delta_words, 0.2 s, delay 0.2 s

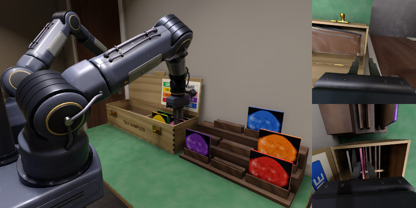R 93 304 832, 0 100 -1, -73 0 -68, 18. L -247 225 1172, 15 98 15, -69 0 73, 28. Base. Camera 412, -1 25 97, 100 3 0

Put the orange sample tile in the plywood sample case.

R left 1 up 25 tipaway 0 L right 0 B500500500
